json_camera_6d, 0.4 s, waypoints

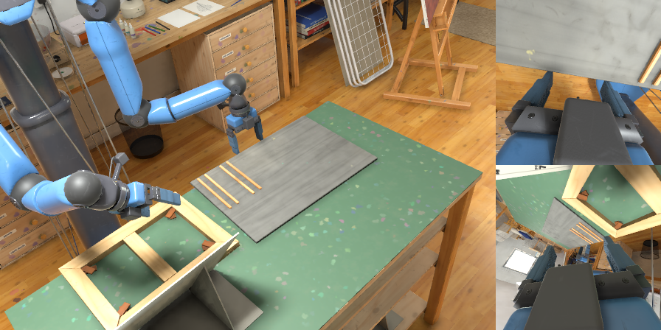R -215 99 1167, 57 22 79, -81 32 49, 94. L -1 -75 1638, 19 80 57, -78 47 -41, 94. Base. Camera 1028, -11 -75 -65
{"right": {"position": [-0.215, 0.099, 1.167], "rotation": [0.145, 0.922, -0.359, -0.809, 0.320, 0.493], "gripper": 0.094}, "left": {"position": [-0.001, -0.075, 1.638], "rotation": [0.598, 0.372, -0.710, -0.780, 0.475, -0.408], "gripper": 0.094}, "base": [0.000, 0.000, 0.000]}

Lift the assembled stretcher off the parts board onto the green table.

{"right": {"position": [-0.214, 0.099, 1.166], "rotation": [0.145, 0.922, -0.358, -0.809, 0.319, 0.493], "gripper": 0.094}, "left": {"position": [0.035, -0.050, 1.601], "rotation": [0.595, 0.369, -0.714, -0.781, 0.475, -0.406], "gripper": 0.094}, "base": [0.000, 0.000, -0.001]}
